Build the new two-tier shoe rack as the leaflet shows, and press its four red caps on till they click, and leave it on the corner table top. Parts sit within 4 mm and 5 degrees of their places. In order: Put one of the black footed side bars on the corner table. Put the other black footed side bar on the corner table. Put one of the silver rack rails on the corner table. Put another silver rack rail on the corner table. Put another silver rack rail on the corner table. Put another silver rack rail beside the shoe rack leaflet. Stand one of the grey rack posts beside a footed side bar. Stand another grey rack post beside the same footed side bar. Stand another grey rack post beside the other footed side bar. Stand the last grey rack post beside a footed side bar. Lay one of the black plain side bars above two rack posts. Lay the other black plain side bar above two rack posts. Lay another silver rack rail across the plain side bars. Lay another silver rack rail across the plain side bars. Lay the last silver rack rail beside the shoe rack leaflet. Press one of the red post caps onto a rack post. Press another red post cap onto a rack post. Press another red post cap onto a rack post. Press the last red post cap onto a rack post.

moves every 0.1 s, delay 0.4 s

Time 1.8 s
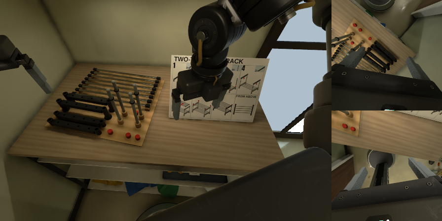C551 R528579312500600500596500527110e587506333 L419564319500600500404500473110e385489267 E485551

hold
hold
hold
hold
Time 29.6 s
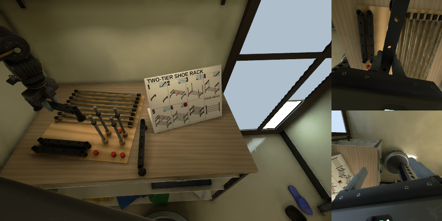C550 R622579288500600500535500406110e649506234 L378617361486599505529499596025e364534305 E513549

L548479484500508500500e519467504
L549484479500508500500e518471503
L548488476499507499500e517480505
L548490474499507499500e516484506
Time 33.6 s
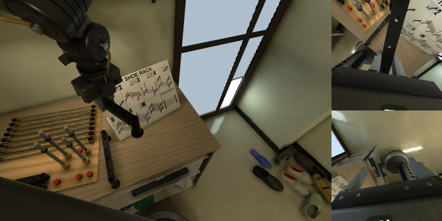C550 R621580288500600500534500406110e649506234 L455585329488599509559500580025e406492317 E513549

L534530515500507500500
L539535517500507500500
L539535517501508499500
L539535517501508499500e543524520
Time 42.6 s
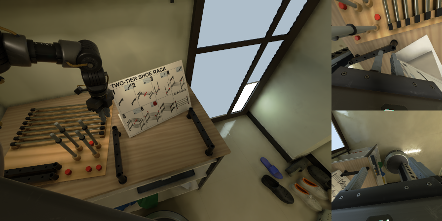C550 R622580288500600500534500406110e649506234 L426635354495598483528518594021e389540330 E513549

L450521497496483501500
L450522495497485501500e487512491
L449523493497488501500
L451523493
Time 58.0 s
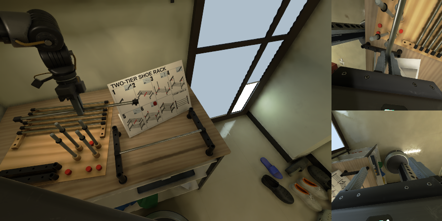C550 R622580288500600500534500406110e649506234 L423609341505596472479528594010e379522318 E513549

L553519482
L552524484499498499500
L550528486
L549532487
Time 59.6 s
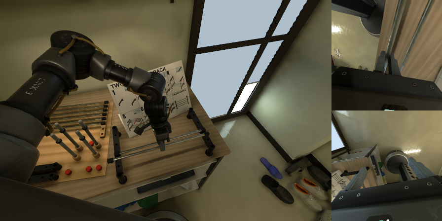C550 R621580288500600500534500406110e649506234 L499650323508595471472530591010e438551344 E513549

hold
hold
L501501500
L501503500
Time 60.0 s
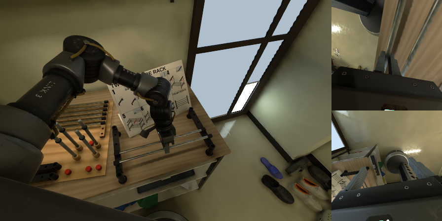C550 R622579288500600500534500406110e649506234 L502654323509596472472529591010e444555344 E513549

L500504500500499500500
L499505500
L499505500
L500505500
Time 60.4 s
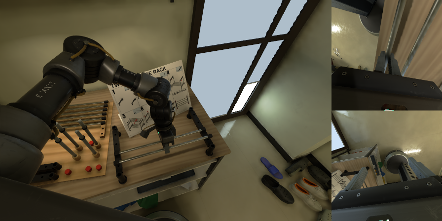C550 R621579288500600500534500406110e648506234 L502655323509596472472530591010e444555344 E513549

L501505500
L500505500
L500505500
L500504500
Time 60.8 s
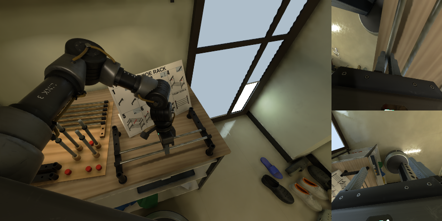C550 R622579288500600500534500406110e649506233 L502657323509596472471530591010e444557344 E513549

L500504500
L500505500
L500504500
hold
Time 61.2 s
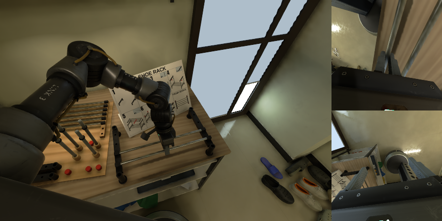C550 R621579288500600500534500406110e648506233 L502659323509596472471530591010e444558344 E513549

hold
L500501500500500500514
hold
hold
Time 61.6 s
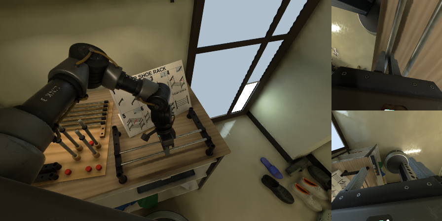C550 R622579288500600500534500406110e648506234 L502660324509596472471529591010e445559344 E513549

hold
hold
hold
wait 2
L499496501
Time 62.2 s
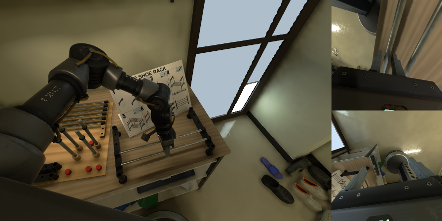C550 R622579288500600500534500406110e648506234 L502661323509596472471530591024e445560344 E513549

L499492502
L498487504
L495483504
L481481505
L465480506
L453480509e455478498
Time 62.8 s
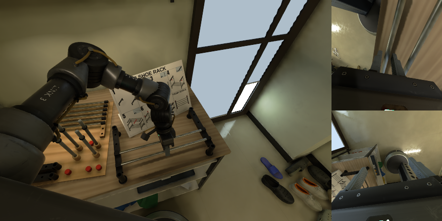C550 R622579288500600500534500406110e648506233 L502658324509596472471530591024e444557344 E513549

L448481510e453477495
L449483512
L450484515
L450486518
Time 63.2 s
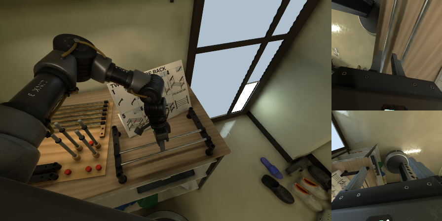C550 R621579288500600500534500406110e648506234 L494651326509596472471529591024e435553344 E513549

L450486520
L450489523e466486486
L451492524e468494486
L451494524e470501486
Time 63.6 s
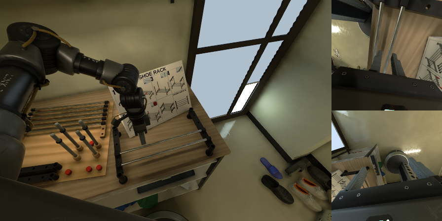C550 R622580288500600500534500406110e649506234 L473645331509596472471529591024e415545341 E513549

L450497524
L450500526502501501500
L449503525504502501500
L449506523505503502500e479506488
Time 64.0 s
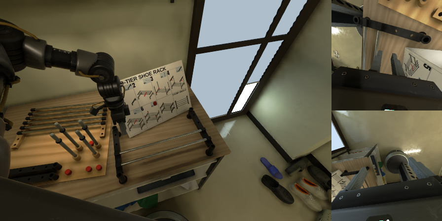C550 R622580288500600500534500406110e649506234 L453639341509596472471530591024e400540335 E513549

L449509521506503502500
L448512519506503502500
L448513517507503502500e482511487
L448515514507503502500
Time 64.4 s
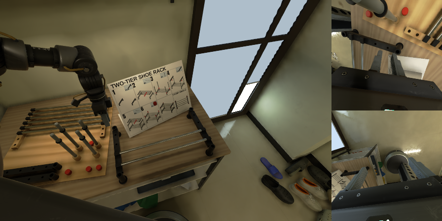C550 R622580288500600500534500406110e649506233 L431639351509596474472528592024e389541330 E513549

L447516512507503502500e481513485
L446518509506503502500e482517485
L447519507506503502500
L448520504507503502500
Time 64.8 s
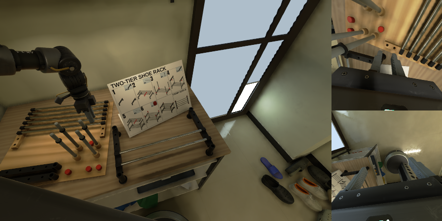C550 R622579288500600500534500406110e649506233 L407644360505598483476518595024e379546323 E513549

L449520503507503502500
L449520500506503502500
L453520499506503501500
L465517498504502501500
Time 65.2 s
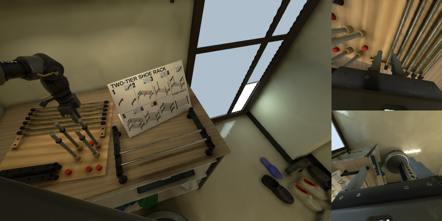C550 R622580288500600500534500406110e649506234 L385652363503600491480510598024e372552317 E513549

L478513498
L492507500
L498503500501500501500
hold
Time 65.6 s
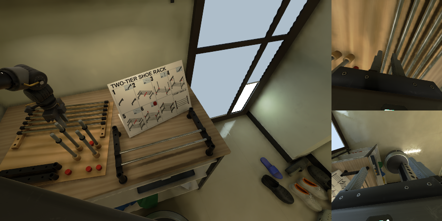C550 R622580288500600500534500406110e649506234 L366659363501600498484502599024e369556313 E513549

hold
hold
L500508500
L500516500500500499500
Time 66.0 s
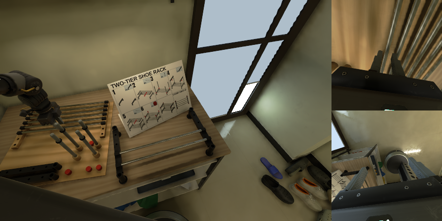C550 R622580288500600500534500406110e649506233 L360663363500600500485500599024e368558312 E513549

L501518500
L500515500
L500509500
hold
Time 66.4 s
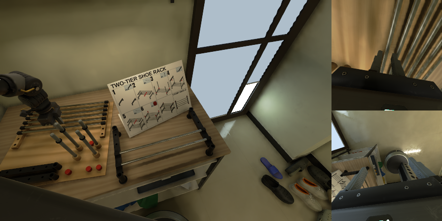C550 R622580288500600500534500406110e649506234 L360665363500600500485500599024e369560313 E513549

hold
L500499499500500500476
hold
hold
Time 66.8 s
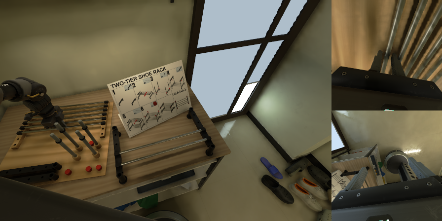C550 R622580288500600500534500406110e649506233 L360671363500600500485500599024e370563314 E513549

hold
hold
hold
L500491500
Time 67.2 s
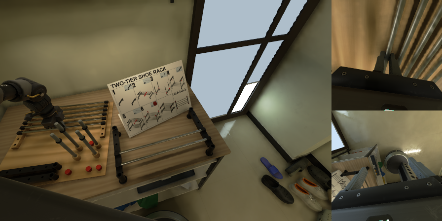C550 R622580288500600500534500406110e649506234 L360670363500600500485500599011e370563314 E513549

L502481499
L511468496
L521460491
L530456489500500500500
L535456488
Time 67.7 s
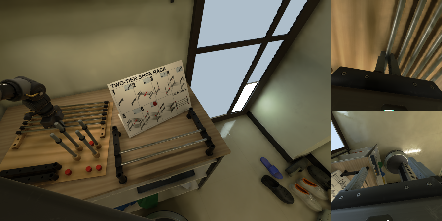C550 R622580288500600500534500406110e649506233 L360668363500600500485500599010e370562313 E513549

L538458489
L540460489
L542462489
L544463490e504482504
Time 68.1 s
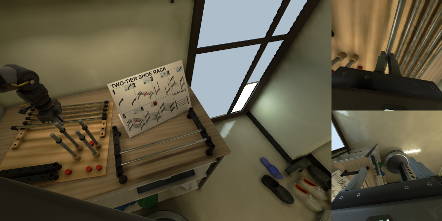C550 R622580288500600500534500406110e649506234 L372649359500600501485499599010e362551305 E513549

L545465491e509478510
L547467492e513478514
L549470492499499500500e517475517
L551473492499498500500e521475520
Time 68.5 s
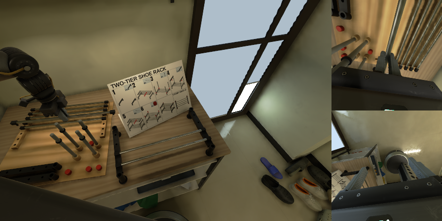C550 R622580288500600500534500406110e649506234 L389633354500600501485499599010e361545304 E513549

L552475494499497500500e526471522
L554477494499496499500e530472523
L554480495499496499500e533477524
L556483495500497499500e536482525
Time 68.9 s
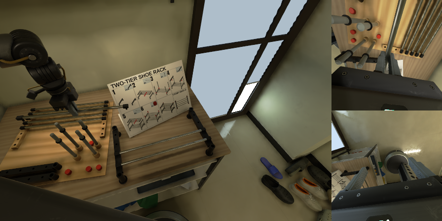C550 R622580288500600500534500406110e649506234 L409621351500600501483499599010e368535310 E513549

L556488497500497499500e539485525
L558491498500496499500e545482525
L557495498499496500500e550481524
L557499499500497500500e551487522
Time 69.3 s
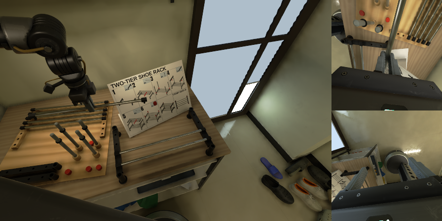C550 R622579288500600500534500406110e649506234 L428613349500600500478500598010e377527318 E513549

L558505500500497499500e550496521
L556511501500497499500
L552518501
L549525501
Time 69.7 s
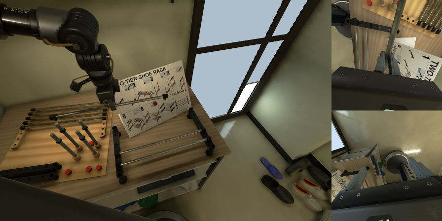C550 R622580288500600500534500406110e649506234 L452610348500600500473500596010e396519328 E513549

L545533502
L538540502
L530546502
L522550502
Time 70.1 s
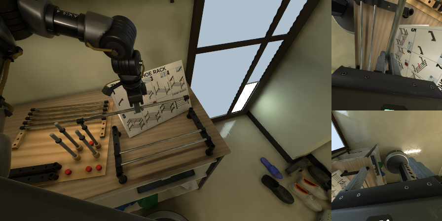C550 R622579288500600500534500406110e649506234 L478617349500600500470500595010e423522339 E513549

L514553501
L508551501
L503541501
L500526501
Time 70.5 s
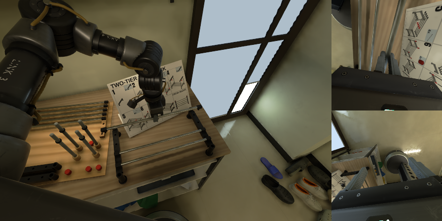C550 R621580288500600500534500406110e648506234 L491636350500600500470500595010e438537343 E513549

L499513500
hold
hold
hold
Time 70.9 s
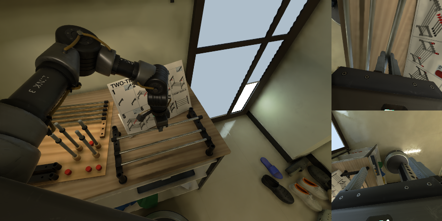C550 R621579288500600500534500406110e649506233 L494652350500600500470500595010e442548344 E513549

hold
L499501500
L499503501
L499505501
L500505500
L500504500
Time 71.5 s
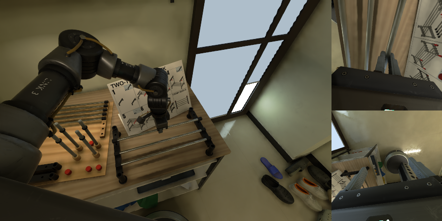C550 R621579288500600500534500406110e649506233 L494654350500600500470500595010e443551344 E513549

L500504500
L500504500
L499505500
L499505500e502501500
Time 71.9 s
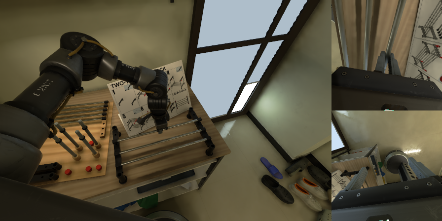C550 R622579288500600500534500406110e649506234 L494656350500600500470500595010e443553344 E513549

L500505500
L500504500
L500505500
L500504500
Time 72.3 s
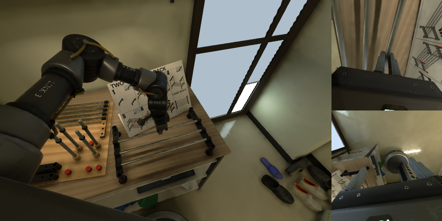C550 R622580288500600500534500406110e649506234 L493658350500600500470500595010e443554344 E513549

hold
hold
L499501500500500500513
hold
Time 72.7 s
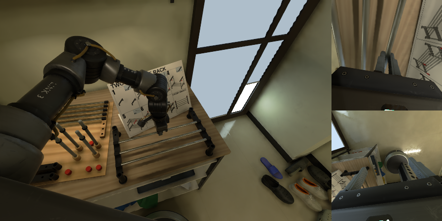C550 R621580288500600500534500406110e649506234 L494660350500600500470500595010e444555344 E513549

hold
L500500500
hold
hold
L500488500
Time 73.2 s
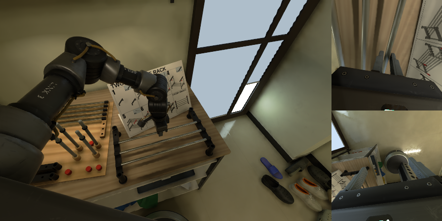C550 R621580288500600500534500406110e649506234 L494661350500600500470500595023e444556344 E513549

L497477500
L481476500
L464482499e463483500
L451486499e454484497
L446487500e450486494
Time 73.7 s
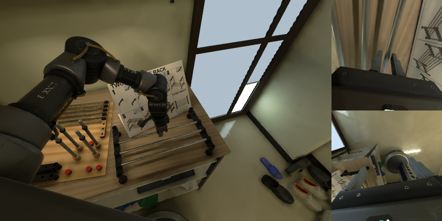C550 R621580288500600500534500406110e649506233 L494657350500600500470500595023e442552344 E513549

L445487501e447487491
L447488502e449487488
L446489504500501500500e452488485
L447490505500502500500e451496482
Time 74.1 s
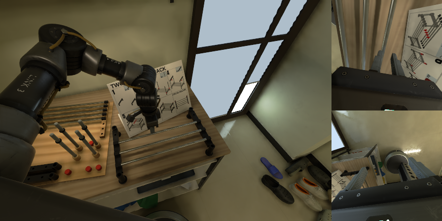C550 R621579288500600500534500406110e648506234 L481650350500600501470499595023e430547344 E513549

L446490508500503500500e450501479
L446493510499503501500
L447497515
L448501518500502500500
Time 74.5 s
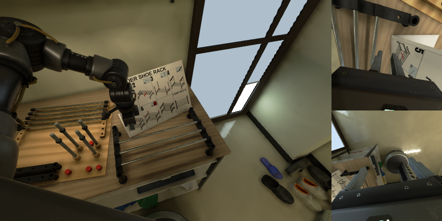C550 R621580288500600500534500406110e649506234 L455645351501600501471499596023e403541337 E513549

L450507520500503500500
L451512520e477515485
L450515518500502501500e483515488
L448516516501502501500e486510489
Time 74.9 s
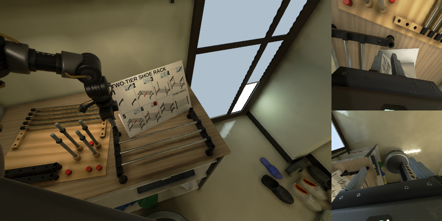C550 R622580288500600500534500406110e649506234 L436643355500600500474500597023e390542330 E513549

L449515514501503500500e488507490
L448516510e486514489
L448515508500502500500e488516490
L447514507500502501500
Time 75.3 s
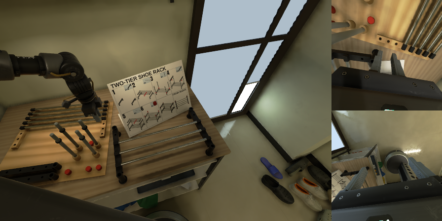C550 R622579288500600500534500406110e649506233 L412647364500600499478501598023e379547323 E513549

L446514506501502501500
L448513506501503500500
L449513504
L451513503
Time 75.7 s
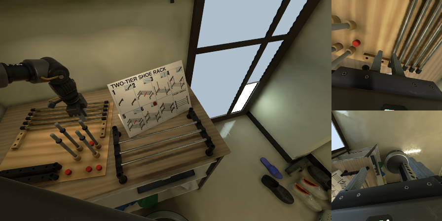C550 R621580288500600500534500406110e649506234 L390654369501600499481501598023e374553319 E513549

L464511502500501501500
L477509502
L489505501e502511500
Le499507498
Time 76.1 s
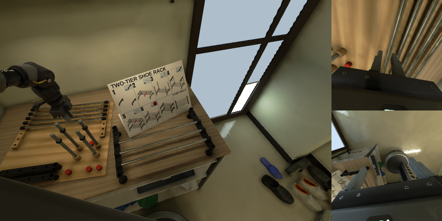C550 R622580288500600500534500406110e649506234 L368660371501600500484501599023e374558318 E513549

hold
hold
hold
L501509500
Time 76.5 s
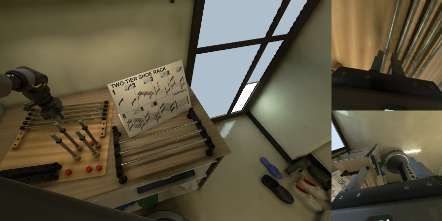C550 R622579288500600500534500406110e648506233 L359662371500600500485500599023e376562319 E513549

L501517499
L500518500501499500500
L500515500
L500509500500500500500
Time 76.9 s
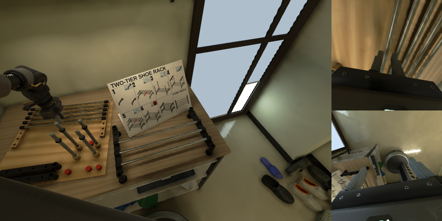C550 R622579288500600500534500406110e648506234 L359662371500600500485500599023e376563319 E513549

hold
hold
L500499499500500500476
hold
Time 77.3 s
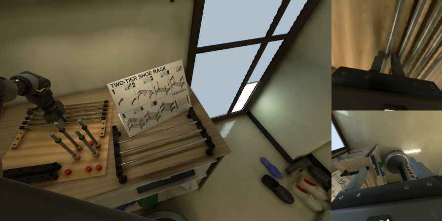C550 R622579288500600500534500406110e649506233 L359670371500600500485500599023e378567320 E513549

hold
hold
hold
hold
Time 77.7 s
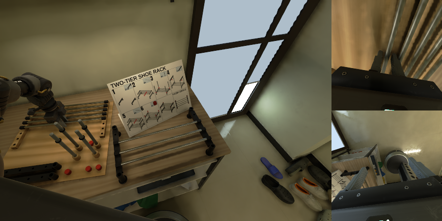C550 R621579288500600500534500406110e648506233 L359670371500600500485500599023e378567320 E513549

hold
L500500500
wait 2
L500491500
L502481499
L509470491
L519464482
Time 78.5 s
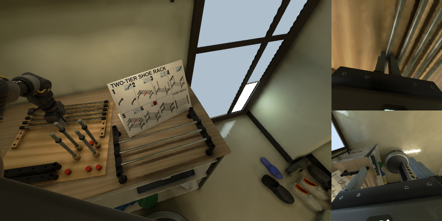C550 R622579288500600500534500406110e648506233 L359670371500600500485500599010e378567320 E513549

L526460477e472468473
L530459476
L534461478
L537464480
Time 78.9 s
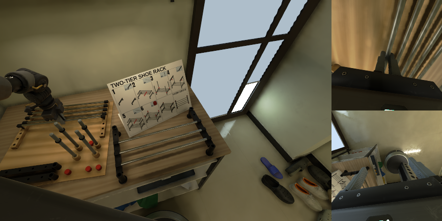C550 R622579288500600500534500406110e649506233 L362661368500600500485500599010e370558314 E513549

L540467483
L543469485
L547474488
L552479492e513485516
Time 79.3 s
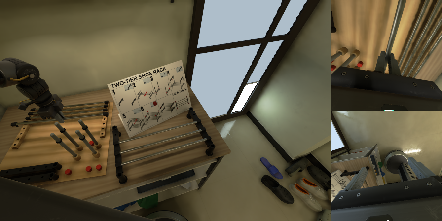C550 R622579288500600500534500406110e649506234 L375645360500600501485499599010e362549305 E513549

L554487497e520483524
L555493501e525486528
L555499504
L555503506
